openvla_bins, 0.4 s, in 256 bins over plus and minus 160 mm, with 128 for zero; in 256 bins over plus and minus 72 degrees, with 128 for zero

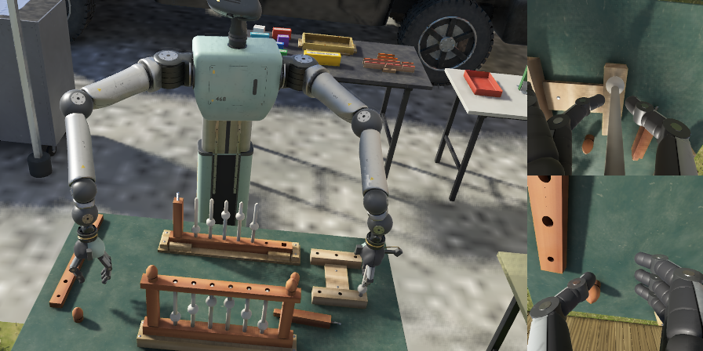R -547 325 1782, -3 90 43, 95 -10 29, 49, tips 0 -34 145, 23 33 147, 0 33 147, -23 33 147. L 336 334 1832, -8 81 58, -4 57 -82, 25, tips 0 22 144, 23 -100 131, 0 -21 146, -23 -102 129. Base. Camera 2199, 9 -81 -57

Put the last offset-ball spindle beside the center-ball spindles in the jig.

128 128 128 128 128 128 100 128 128 128 128 128 128 128 128 128 128 128 128 127 129 128 128 128 128 33 128 124 128 128 129 129 128 132 128 128 128 128 128 128 128
